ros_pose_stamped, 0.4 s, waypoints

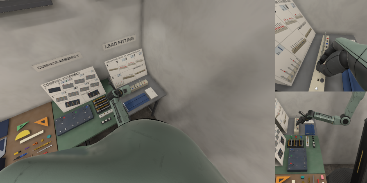R 612 285 891, 44 38 -81, 62 -79 -3, 0, tips 22 50 147, 23 63 149, 8 54 76, -14 52 67. Base. Head 14 56. Camera 98 17 1689, 54 14 -83, 25 -97 0
pose: {position: {x: 0.6116, y: 0.2854, z: 0.8915}, orientation: {x: -0.901, y: -0.305, z: -0.285, w: 0.114}}
gripper: {position: 0.0000}
thumb: {thumb_x: 0.0217, thumb_y: 0.0497, thumb_z: 0.1474}
index: {index_x: 0.0232, index_y: 0.0628, index_z: 0.1492}
middle: {middle_x: 0.0082, middle_y: 0.0535, middle_z: 0.0758}
ring: {ring_x: -0.0143, ring_y: 0.0518, ring_z: 0.0669}
base: {forward: 0.0000, left: 0.0000, turn_left: 0.000}
head: {pan: 0.250, tilt: 0.980}

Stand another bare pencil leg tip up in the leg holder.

pose: {position: {x: 0.6123, y: 0.2860, z: 0.8801}, orientation: {x: -0.899, y: -0.305, z: -0.292, w: 0.115}}
thumb: {thumb_x: 0.0216, thumb_y: 0.0484, thumb_z: 0.1476}
index: {index_x: 0.0229, index_y: 0.0639, index_z: 0.1492}
middle: {middle_x: 0.0082, middle_y: 0.0536, middle_z: 0.0758}
ring: {ring_x: -0.0143, ring_y: 0.0519, ring_z: 0.0668}
base: {forward: 0.0003, left: 0.0000, turn_left: 0.000}
